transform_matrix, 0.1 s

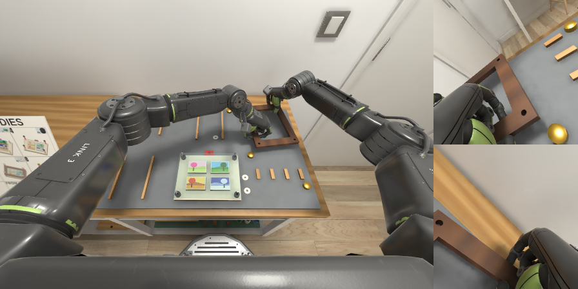R 673 -247 51, -1 0 -100, 99 16 -1, 13, tips 17 27 107, 17 65 108, 6 44 65, -9 41 58, -21 40 52. L 504 -156 51, 0 1 -100, -14 99 1, 10, tips 18 -28 107, 19 -63 109, 6 -43 64, -10 -41 58, -21 -40 53. Base. Head 0 54. Camera 99 -3 569, 58 0 -81, 0 -100 0
right matrix: -0.162 0.987 -0.006 0.673 0.987 0.162 -0.004 -0.247 -0.003 -0.007 -1.000 0.051; gripper: 0.013; thumb: 0.017 0.027 0.107; index: 0.017 0.065 0.108; middle: 0.006 0.044 0.065; ring: -0.009 0.041 0.058; little: -0.021 0.040 0.052
left matrix: -0.990 -0.144 0.002 0.504 -0.144 0.990 0.007 -0.156 -0.003 0.007 -1.000 0.051; gripper: 0.010; thumb: 0.018 -0.028 0.107; index: 0.019 -0.063 0.109; middle: 0.006 -0.043 0.064; ring: -0.010 -0.041 0.058; little: -0.021 -0.040 0.053
base: 0.000 0.000 0.000
head: -0.003 0.942

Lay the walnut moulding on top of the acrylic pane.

right matrix: -0.283 0.959 -0.007 0.658 0.959 0.283 -0.004 -0.215 -0.002 -0.008 -1.000 0.064; gripper: 0.000; thumb: 0.018 0.039 0.102; index: 0.019 0.052 0.102; middle: 0.006 0.045 0.063; ring: -0.010 0.042 0.057; little: -0.020 0.040 0.052
left matrix: -0.965 -0.264 -0.007 0.478 -0.264 0.965 -0.001 -0.145 0.007 0.001 -1.000 0.064; gripper: 0.000; thumb: 0.018 -0.039 0.102; index: 0.020 -0.050 0.102; middle: 0.006 -0.044 0.063; ring: -0.011 -0.042 0.056; little: -0.021 -0.041 0.051
head: 0.000 0.941
